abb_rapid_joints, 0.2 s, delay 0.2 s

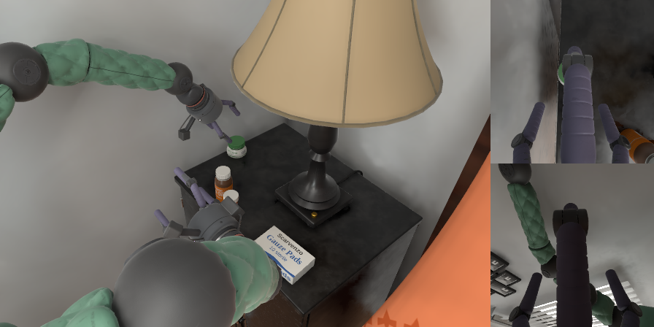R joints -1 43 22 90 83 77 -62, 520 112 231, -3 100 9, -4 9 -100, 102. L joints 14 57 -4 63 -18 27 24, 808 353 114, 56 0 -83, 42 -86 28, 86. Torso joints 66. Camera 289 -410 792, 46 59 -66, 79 -61 -1
T_ROB_R: MoveAbsJ [-1.3,42.9,21.8,89.9,82.8,76.8,-61.5], vmax, fine, tool0;
T_ROB_R: g_MoveTo 101.9;
T_ROB_L: MoveAbsJ [14.0,57.4,-3.7,62.5,-18.4,26.8,23.7], vmax, fine, tool0;
T_ROB_L: g_MoveTo 86.0;
Set_torso [65.5];

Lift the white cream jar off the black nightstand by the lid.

T_ROB_R: MoveAbsJ [-1.7,42.2,21.3,90.6,83.0,76.6,-60.9], vmax, fine, tool0;
T_ROB_L: MoveAbsJ [13.8,58.1,-6.4,63.8,-18.3,27.5,23.7], vmax, fine, tool0;
Set_torso [26.9];
